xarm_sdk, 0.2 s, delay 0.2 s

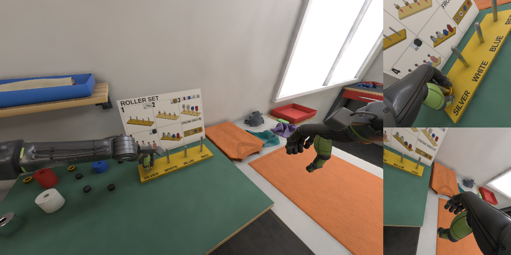R 379 -299 231, -1 0 -100, 100 9 -1, 49, tips 14 15 124, 21 79 125, 4 79 125, -13 80 122, -28 81 110. L 525 188 35, 0 0 -100, -100 2 0, 20, tips 15 -27 124, 21 -61 126, 4 -63 126, -12 -57 122, -27 -58 109. Base. Head 0 32. Camera 111 0 495, 85 0 -52, 0 -100 0
right.set_servo_cartesian([378.7, -299.4, 230.9, -179.5, -0.1, 94.9])
right.set_gripper_position(437)
right.move_thumb(14.5, 14.7, 124.2)
right.move_index(21.4, 79.1, 125.3)
right.move_middle(3.6, 79.0, 125.2)
right.move_ring(-12.8, 79.7, 121.7)
right.move_little(-27.8, 81.3, 109.7)
left.set_servo_cartesian([525.3, 188.3, 35.3, -179.9, -0.3, -91.1])
left.set_gripper_position(176)
left.move_thumb(14.8, -27.4, 124.2)
left.move_index(21.2, -61.1, 125.6)
left.move_middle(3.8, -63.3, 125.6)
left.move_ring(-12.0, -57.0, 122.0)
left.move_little(-27.4, -58.5, 109.5)
base.move(0.0, 0.0, 0.0)
head.move(0.1, 31.5)

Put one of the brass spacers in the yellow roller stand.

right.set_gripper_position(439)
right.move_thumb(14.5, 14.5, 124.3)
right.move_index(21.3, 78.9, 125.3)
right.move_middle(3.6, 78.6, 125.2)
right.move_ring(-12.7, 79.5, 121.8)
right.move_little(-27.7, 81.1, 109.7)
left.set_servo_cartesian([525.3, 188.8, 35.7, -179.8, -0.2, -91.0])
left.set_gripper_position(268)
left.move_thumb(15.0, -21.0, 124.3)
left.move_index(21.4, -66.9, 125.5)
left.move_middle(3.7, -69.0, 125.6)
left.move_ring(-12.0, -63.2, 122.0)
left.move_little(-27.4, -64.7, 109.5)
base.move(-0.1, 0.2, 0.0)
head.move(0.3, 31.6)
